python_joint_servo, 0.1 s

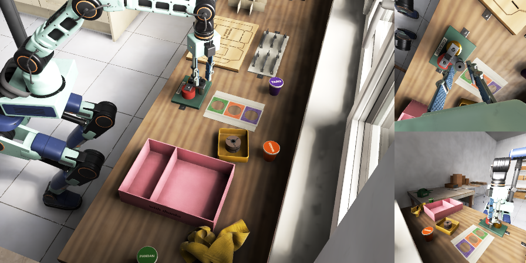R joints 8 41 10 56 -6 84 -124, 641 -28 812, 0 0 -100, 82 57 0, 39. Torso joints 72. Base. Camera 672 -1063 1732, -3 65 -76, 100 6 2
arm.servo_j([0.135, 0.713, 0.177, 0.977, -0.113, 1.460, -2.163])
arm.gripper.move(0.039)
torso.move(0.072)
base.move(0.000, 0.000, 0.000)

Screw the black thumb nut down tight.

arm.servo_j([0.182, 0.719, 0.272, 0.977, -0.177, 1.466, -2.602])
